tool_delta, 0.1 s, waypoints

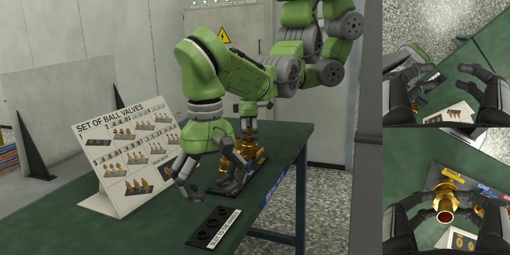R 180 436 1245, 0 100 0, -8 0 -100, 31, tips 18 -25 130, 18 22 130, -18 22 130, -18 -24 130. L 13 311 592, 0 100 0, -94 0 -33, 37, tips 19 27 130, 18 -26 131, -18 -26 130, -18 26 131. Base. Camera 532, -2 29 96, 100 8 0

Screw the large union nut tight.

R501499500500500585486t500506498i500488495m500488495r500512495 L500499500500500501500t500499500i500500500m500500500r500500500 B500500500
